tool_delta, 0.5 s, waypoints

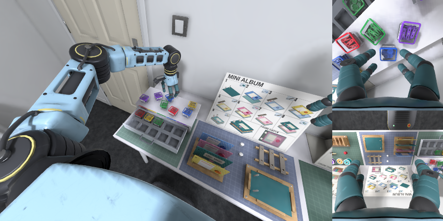R 333 167 95, 0 100 0, -89 0 45, 112, tips 19 -66 131, 19 66 131, -19 66 131, -19 -66 131. L 20 472 498, 0 100 -1, -46 0 89, 50, tips 19 33 131, 19 -33 131, -19 -33 131, -19 32 131. Base. Head 27 52. Camera 1398, 0 79 61, 100 0 0

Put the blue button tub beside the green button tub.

R500500500i500500500m500500500r500500500 L498500519500500501501t500500500i500500500m500500500r500500500 B500500500
